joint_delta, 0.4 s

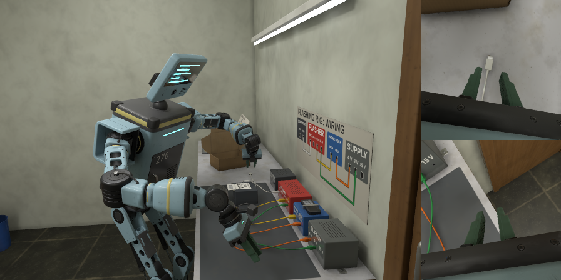R joints 93 52 -78 77 -110 54 20, 668 -376 105, 54 9 -84, 15 -99 -1, 23. L joints 78 80 -77 114 -118 104 152, 333 524 73, -24 47 -85, 90 44 0, 33. Torso joints 457. Base. Camera 931 -1127 647, -45 86 -23, 89 45 -6

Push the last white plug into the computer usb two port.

L454504479467471429498500 B500500500
